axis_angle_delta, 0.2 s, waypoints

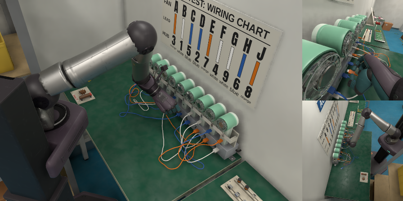R 435 -380 72, 36 -34 -87, -67 -74 1, 3, tips 18 34 106, 18 58 108, 6 45 62, -10 43 56, -22 42 50. Base. Camera -459 -472 901, 73 17 -66, 24 -97 1

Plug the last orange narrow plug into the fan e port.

position: 1.7 -1.5 0.0; rotation: 0.45 -0.40 0.80 0.6; gripper: 0.0; thumb: 0.0 0.4 -0.2; index: 0.1 -0.7 -0.4; middle: 0.0 0.0 0.0; ring: 0.0 0.0 0.0; little: 0.0 0.0 0.0
